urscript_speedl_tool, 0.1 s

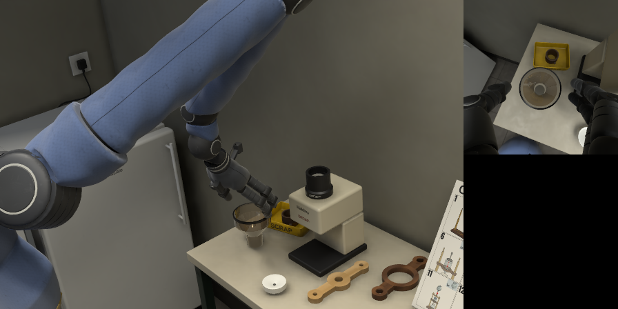R -62 868 1459, 29 87 40, 80 1 -59, 113, tips 0 -68 177, 15 67 178, -15 67 178. Camera 1008, -5 45 89, 99 12 0

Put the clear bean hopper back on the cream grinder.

speedl(in_tool([0.001, -0.001, 0.026, 0.00, 0.00, 0.00]), a=5)
rq_move(66)
set_thumb([0.000, 0.000, 0.000])
set_index([0.000, 0.000, 0.000])
set_middle([0.000, 0.000, 0.000])
